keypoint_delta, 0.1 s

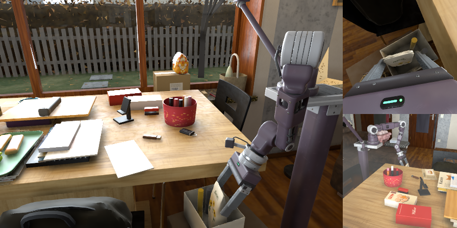R 149 509 564, -48 88 -3, -6 0 100, 95. Camera 1211, 0 37 93, 100 1 0

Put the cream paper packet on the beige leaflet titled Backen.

R499510501501501503502502494
